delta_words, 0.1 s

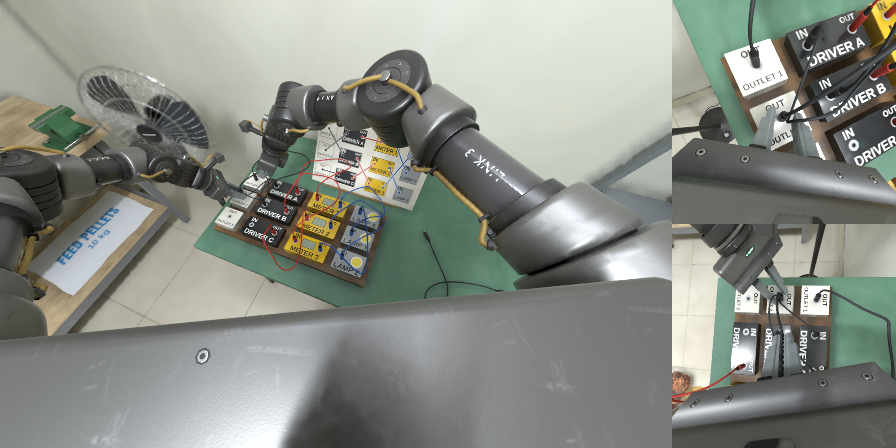R -228 535 481, -49 87 6, 12 0 99, 3. L -345 653 491, 45 85 27, 53 -1 -85, 24. Base. Camera 729, 0 87 49, 100 0 0

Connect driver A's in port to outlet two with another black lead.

R right 0 close 3 L right 0 tipaway 0 close 24 B500500500
